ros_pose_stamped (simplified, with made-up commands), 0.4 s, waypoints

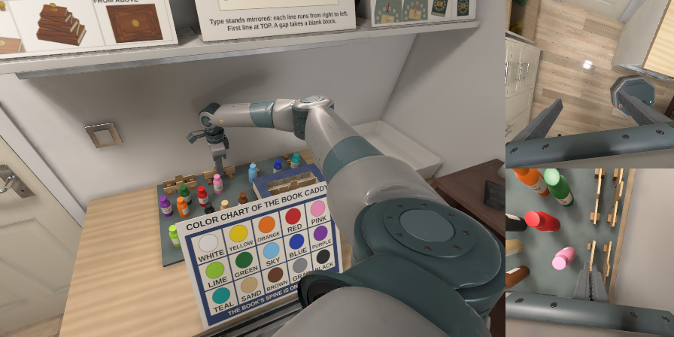R 689 -444 62, 1 0 -100, 89 -46 1, 3. L 436 546 332, 0 0 -100, 0 -100 0, 128. Base. Head -45 42. Camera 115 -58 696, 52 -53 -67, -71 -71 0
right_pose: {position: {x: 0.6893, y: -0.4444, z: 0.0615}, orientation: {x: 0.854, y: 0.520, z: 0.002, w: 0.003}}
right_gripper: {position: 0.0035}
left_pose: {position: {x: 0.4363, y: 0.5458, z: 0.3319}, orientation: {x: 1.000, y: 0.000, z: -0.001, w: 0.001}}
left_gripper: {position: 0.1280}
base: {forward: 0.0000, left: 0.0000, turn_left: 0.000}
head: {pan: -0.786, tilt: 0.732}

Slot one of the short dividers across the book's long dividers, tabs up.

right_pose: {position: {x: 0.6431, y: -0.4751, z: 0.1301}, orientation: {x: 0.926, y: 0.379, z: 0.000, w: 0.001}}
right_gripper: {position: 0.0001}
left_pose: {position: {x: 0.4358, y: 0.5457, z: 0.3320}, orientation: {x: 1.000, y: 0.000, z: -0.001, w: 0.000}}
base: {forward: 0.0001, left: 0.0001, turn_left: 0.000}
head: {pan: -0.785, tilt: 0.732}
